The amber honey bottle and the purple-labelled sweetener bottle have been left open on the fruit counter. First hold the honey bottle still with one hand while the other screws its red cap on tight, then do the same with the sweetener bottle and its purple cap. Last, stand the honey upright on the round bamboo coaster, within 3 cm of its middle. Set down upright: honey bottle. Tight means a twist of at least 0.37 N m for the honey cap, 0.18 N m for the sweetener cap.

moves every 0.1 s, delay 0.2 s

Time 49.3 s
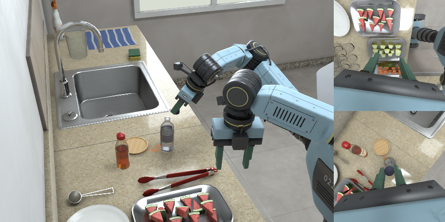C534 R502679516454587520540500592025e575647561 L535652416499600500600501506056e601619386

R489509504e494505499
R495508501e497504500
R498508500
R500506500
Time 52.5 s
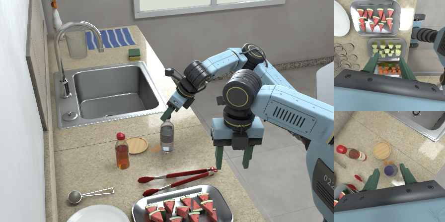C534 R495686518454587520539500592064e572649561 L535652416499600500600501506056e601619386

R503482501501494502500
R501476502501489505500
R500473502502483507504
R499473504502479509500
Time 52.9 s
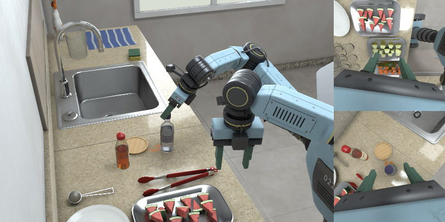C534 R495681518452586518535500594077e574648561 L535652416499600500600501506056e601619386

R498476505502476511500
R497478505501474512500
R498478504500473512503
R498481503498474512500
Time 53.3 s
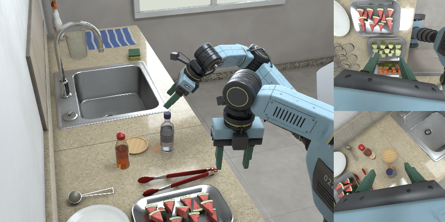C534 R495671519440580506511500599081e579654567 L535652416499600500600501506056e601619386

R499486503497474512500
R499497503496473511500
R500507503495473511504
R500520503494474511500
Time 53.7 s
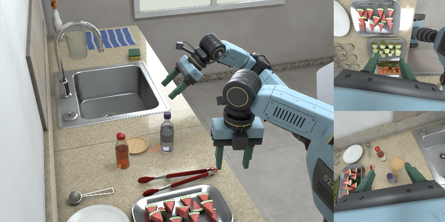C534 R494661521429566475467500594084e584666574 L535652416499600500600501506056e601619386

R502530502494473510500
R503537502493473509500
R503539502492473508500e509525502
R504540502491473508500
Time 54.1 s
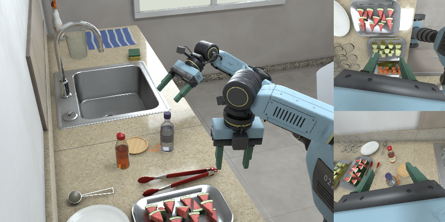C534 R495666522434553446437500578088e587683577 L535652416499600500600501506056e601619386

R505538502490474507503
R505532502491477506500
R505525503492481504500
R504517502494487503500
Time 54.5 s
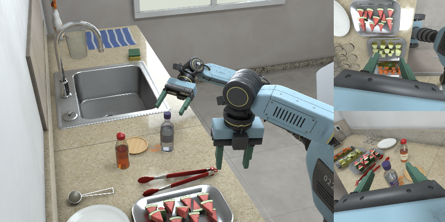C534 R496685524460536416410501544090e589690577 L535652416499600500600501506056e601619386

R502510502497492502500
R501505501499496501500
R500501500
hold
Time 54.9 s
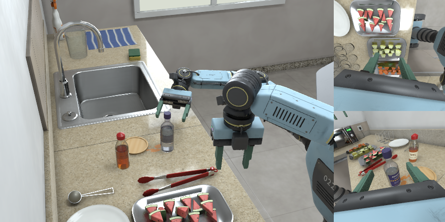C534 R498693525476527407403500524091e585684576 L535652416499600500600501506056e601619386

hold
R499505496500500500489
R497512492500500500477
R495520485
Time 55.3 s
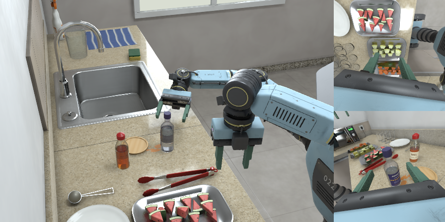C534 R497694525477527406403500523090e585683576 L535652416499600500600501506056e601619386

R494525480499500500494
R494523480
R494517482
R496509487
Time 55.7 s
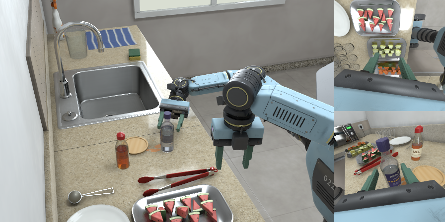C534 R496703518478526406403500523062e583679575 L535652416499600500600501506056e601619386

R498504493
R499501497
hold
hold
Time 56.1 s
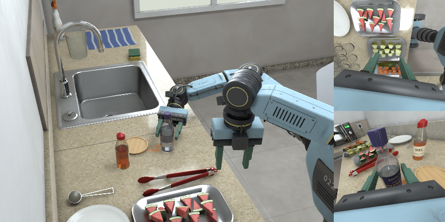C534 R494707513477526406403500523062e579676573 L535652416499600500600501506056e601619386

R500500500500500500482
hold
hold
hold
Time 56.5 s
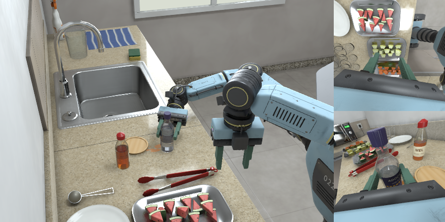C534 R494707513477526406403500523050e579675573 L535652416499600500600501506056e601619386

R500499500
R500495500
R500490500
R501482500
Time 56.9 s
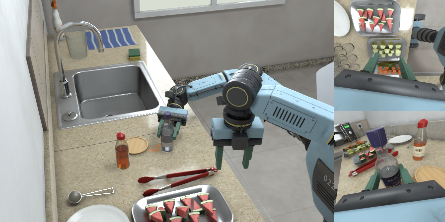C534 R494707513477526406403500523049e579675573 L535652416499600500600501506056e601619386

R501477500
R500478500
R500483500
R500491500
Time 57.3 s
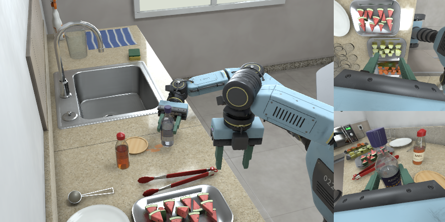C534 R494699513477526406403500523049e581675574 L535652416499600500600501506056e601619386

hold
hold
R501497498 L501500500500497499500
R502494494 L502499499500495499500
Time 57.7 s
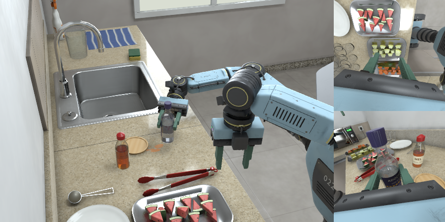C534 R494696513477526406403500523049e581675574 L535652416499600500600501506056e601619386

R505490487500499500500 L503499498500491499500
R508487480500498500500 L504499497500487500500e502498493
R511484473500497500500 L505499497499485500500e502497493
R513483466500497500500 L504498497499486500500
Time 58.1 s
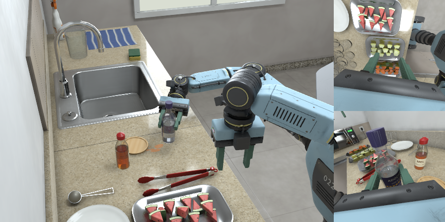C534 R496693509478526406403500523049e582675574 L536652416500600500599500516056e601619387

R516483460500497500500 L503498498500490500500
R518486456500496500500 L502499498500493500500
R519490453500496501500
R519495452500496501500
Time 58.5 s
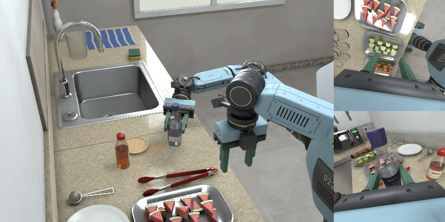C534 R502686494483526405402500518049e582673574 L537651415500600500594500534056e602618385

R520497451499496500500
R520498450500495500500
R520499450500495500500
R520499451500496500500
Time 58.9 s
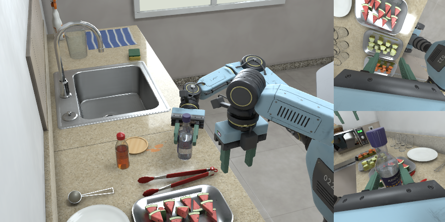C534 R510684476488526404401500513049e579665571 L538651415500600499594500535056e602618385

R520499451499496500500
R519499451499496500500
R519499450500496500500
R519499450500496501500
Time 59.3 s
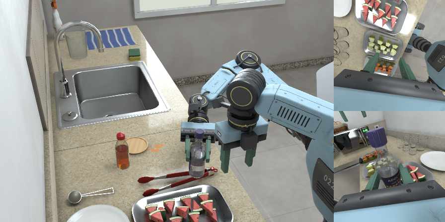C534 R519684455494526404400500506049e571658564 L538651415500600499594500535056e602618385

R519499450500496501500
R519499451500496500500
R518499454499496500500
R516499458499496500500
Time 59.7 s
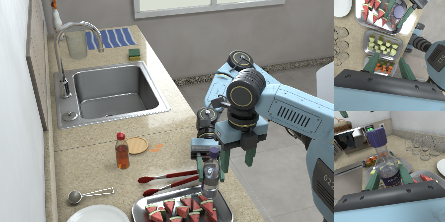C534 R529684431501526404400500499049e561653553 L538651415500600499594500535056e602618385

R513500465500497500500
R510499473500498500500
R506499482
R504499489499499500500
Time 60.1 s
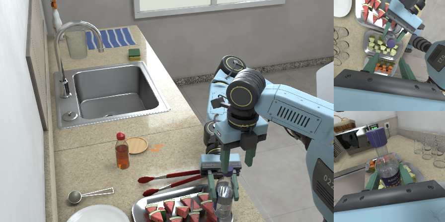C534 R536684415506526404400500494049e551652540 L538651414500600499594500535056e602618385

hold
hold
hold
R500500500 L500504502501500500488
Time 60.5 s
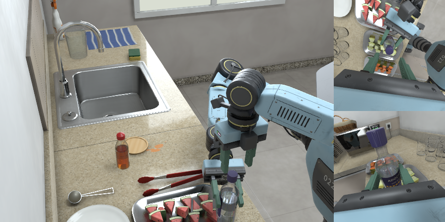C534 R538684410507526404400500492049e549652535 L538651414500600499594500535056e602618385

L498509503501500500484
L497515504
L497519504
L498519502
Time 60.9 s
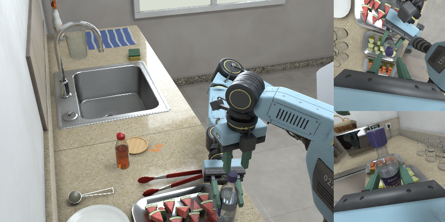C534 R538684410507526404400500492049e549653535 L537654415500600500594500535040e602618384

L499516501
L500511500
L500507500
hold
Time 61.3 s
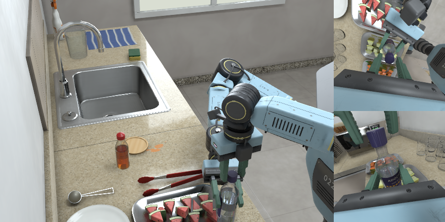C534 R538684410507526404400500492049e549653535 L536661416500600500594500535040e602618383

L500501500
L500500500500500500461
hold
hold
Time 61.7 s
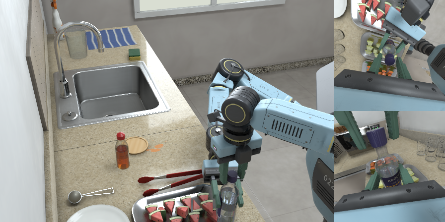C534 R538684410507526404400500492049e549652535 L536662416500600500594500535040e602618382

hold
hold
hold
L500500500500510500500
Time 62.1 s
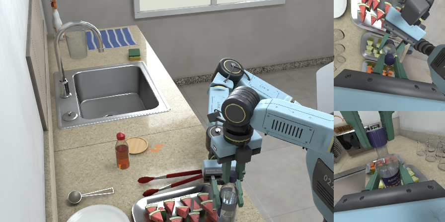C534 R538684410507526404400500492049e549652535 L536662416500600500594500535025e602618382

L500500500501523500500
L500500500501536500500
L500500500501546500500
L500500501501551500500e494506491
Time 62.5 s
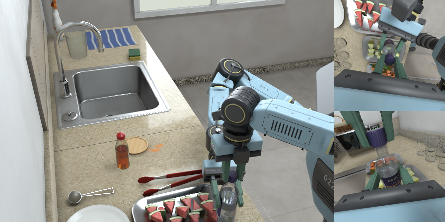C534 R538684410507526404400500493049e549652535 L536662416500600500598500520025e601619381

L500500501501552500500
L501500501501551500500
L501500501501551499500
L501500500501552499500
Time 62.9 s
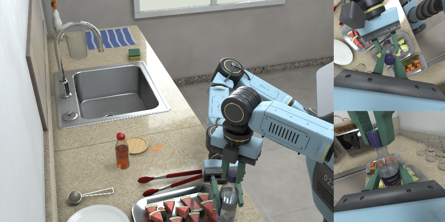C534 R538684410507526404400500492049e549652535 L536662416500600500582500443025e598622377

L501500501501552499500
L501500500501551499500
L501500500501552498500e493508497
L500500500500552498500
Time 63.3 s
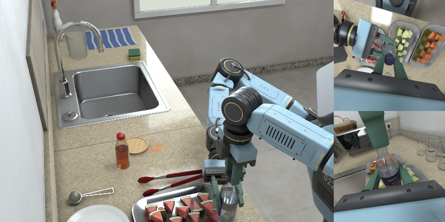C534 R538684410508525404400500492049e549652535 L536663416499600500520500402025e595625373

L501500501500552499500
L501500501500552499500
L501500500500552498500
L501500500500552498500
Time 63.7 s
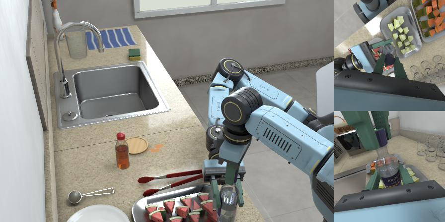C534 R538684410508525404400501492049e549653535 L536663416499600499446499416025e592629371

L501500500500551498500
L501500500500552498500e498502500
L501500500500552498500e501499501
L501500500500552498500
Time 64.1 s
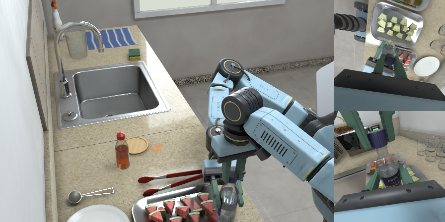C534 R538684410507525404400501492049e549653535 L536663416499600499406499467025e589633369

L501500500500551498500e500501501
L500500499500549498500
L501500500499544499500e500500502
L501500500499537499500e501498503
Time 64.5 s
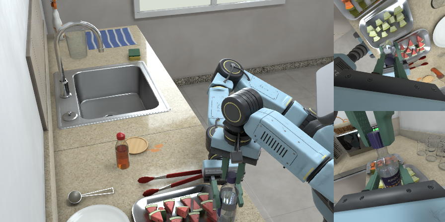C534 R538684410508525403400501493049e549653535 L536663416499600500409499542025e589633369

L501500500499530498500
L501500500499522498500
L500500500500515499500
L500500499500508499500
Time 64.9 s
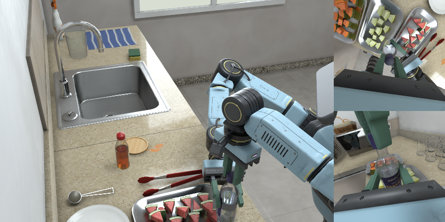C534 R538684410507525403400501493049e549653535 L536663416499600500448499585025e589633369

hold
L501500500499501499500
hold
L501500500499501499521
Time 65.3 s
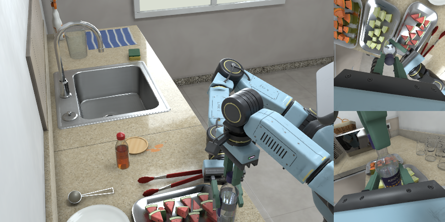C534 R538684410507525403400501494049e549653535 L536663416499600501456499590025e589634369

R500500500501498502500
hold
hold
R500500501500501499500 L500499500500500500507
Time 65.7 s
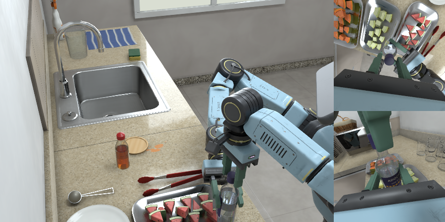C534 R538684410508526404400499492049e549652535 L536663416499600500456500590046e589634369

R499499504500501500500 L500497500e503494503
R496499509 L500493499499500499500e504492507
R493499518500502500500 L501487499e504492509
R489500528500503500500 L502483497e506490507
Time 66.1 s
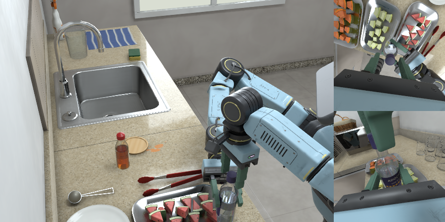C534 R538684411507526404400499492049e549652536 L536662416500600500456500590053e589633369

R486501537500503500500 L505479490e511487502
R483500543500503500500 L508478483500500500503e515485497
R482500547500504500500 L510480476e517486489
R481500549500504500500 L513484471e517489482
